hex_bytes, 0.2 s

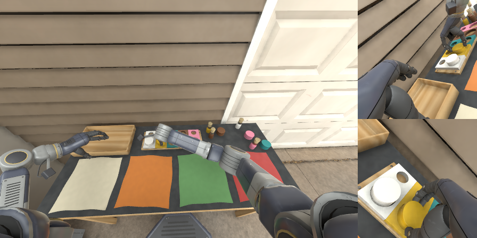R -112 621 423, -1 100 0, -25 0 97, 47, tips 14 15 124, 24 77 126, 6 77 125, -10 43 56, -22 42 51. L -400 520 312, 26 91 33, -56 42 -72, 96, tips 15 12 123, 21 -106 124, 4 -106 125, -13 -107 122, -28 -104 102. Base. Camera 672, 0 72 70, 100 0 0

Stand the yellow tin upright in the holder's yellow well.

8007FE825800800800AB5800800800800800800800800800800800800800800800800800800800800800000800800800800800800800800800800800800800800800800800800
